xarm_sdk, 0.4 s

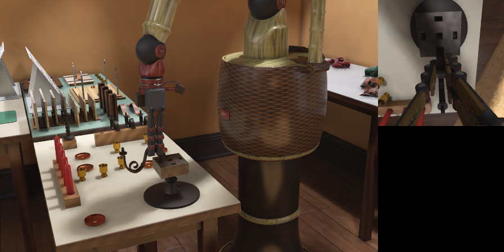R 550 194 922, 3 2 -100, 8 100 2, 13. Base. Camera 958 1289 1378, -41 -86 -32, -90 44 -3
arm.set_servo_cartesian([549.6, 193.6, 922.0, 178.9, 1.7, 175.1])
arm.set_gripper_position(82)
base.move(0.0, 0.0, 0.0)

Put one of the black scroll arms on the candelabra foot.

arm.set_servo_cartesian([548.4, 193.3, 902.8, 178.9, 1.5, 175.1])
arm.set_gripper_position(0)
base.move(0.2, 0.0, 0.0)
